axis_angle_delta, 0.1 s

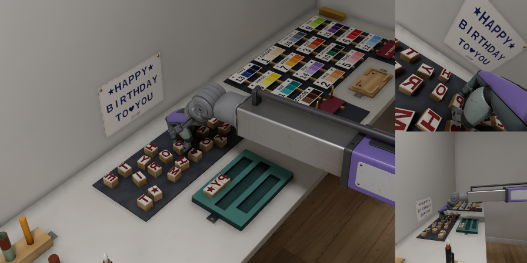R 867 121 828, 0 0 -100, 100 -5 0, 9, tips 15 26 122, 16 66 123, 6 34 83, -9 31 75, -17 31 66. Base. Camera 38 776 1743, 58 -51 -64, -67 -74 -2

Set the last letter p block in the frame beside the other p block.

position: 0.0 0.0 0.6; gripper: 0.0; thumb: 0.1 1.1 -0.3; index: 0.2 -1.3 -0.3; middle: 0.0 -0.2 -0.3; ring: 0.0 -0.1 -0.3; little: 0.1 -0.1 -0.4
